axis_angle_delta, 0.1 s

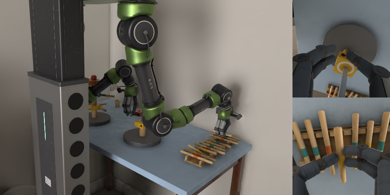R 567 -364 63, 0 0 -100, -100 -6 0, 7, tips 0 -13 129, 12 12 130, -12 11 130. L 302 23 137, -12 -15 -98, 97 19 -15, 17, tips 0 17 146, 12 -16 147, -12 -16 147. Base. Camera -634 -940 582, 71 65 -26, 69 -73 4

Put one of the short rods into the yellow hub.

right position: -0.1 0.0 -1.5; gripper: 0.0; thumb: 0.0 0.3 -0.1; index: 0.0 -0.2 -0.1; middle: 0.0 -0.1 -0.1
left position: 0.0 0.0 0.0; gripper: 1.7; thumb: 0.0 0.0 0.0; index: 0.0 0.0 0.0; middle: 0.0 0.0 0.0
